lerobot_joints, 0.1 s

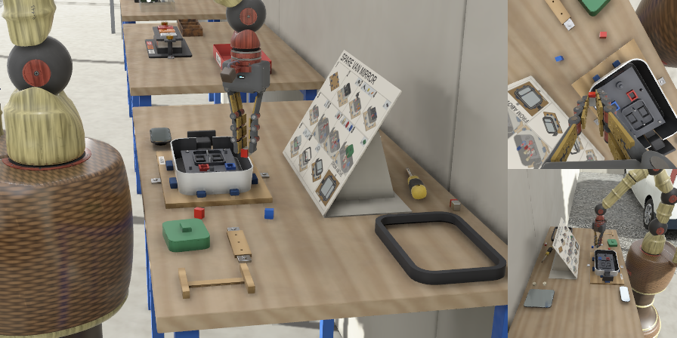R joints 25 -5 35 111 0 39 -58, 415 -177 123, 0 -1 -100, -56 83 -1, 15. Torso joints 229. Base. Camera -467 -1617 658, 50 80 -33, 85 -53 1
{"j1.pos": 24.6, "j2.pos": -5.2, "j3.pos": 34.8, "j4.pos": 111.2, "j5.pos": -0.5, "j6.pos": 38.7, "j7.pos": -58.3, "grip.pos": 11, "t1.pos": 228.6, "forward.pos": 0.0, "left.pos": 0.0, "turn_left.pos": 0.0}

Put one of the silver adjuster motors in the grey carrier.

{"j1.pos": 17.0, "j2.pos": -6.7, "j3.pos": 35.4, "j4.pos": 113.2, "j5.pos": 0.2, "j6.pos": 38.0, "j7.pos": -64.1, "grip.pos": 6, "t1.pos": 228.6, "forward.pos": 0.2, "left.pos": 0.1, "turn_left.pos": 0.0}
